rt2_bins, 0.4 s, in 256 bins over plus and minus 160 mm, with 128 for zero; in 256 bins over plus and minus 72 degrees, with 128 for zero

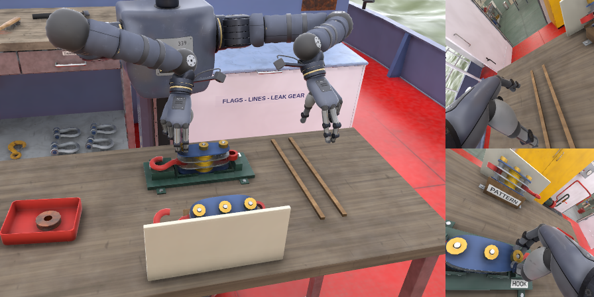R 413 -58 95, 0 0 -100, 90 -43 0, 18, tips 14 29 124, 24 63 125, 6 63 125, -10 41 58, -21 41 53. L 511 291 143, 2 0 -100, -99 -13 -2, 96, tips 16 12 123, 24 -106 124, 7 -106 126, -10 -40 66, -21 -39 60. Base. Camera 1387 -341 734, -78 32 -54, 35 93 4

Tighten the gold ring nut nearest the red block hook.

0 128 128 128 129 128 49 246 128 129 128 128 128 128 128 128 128 128 128 128 128 128 128 128 128 128 128 128 128 0 128 128 128 128 128 128 128 128 128 128 128 128 128 128 128 128 128 128
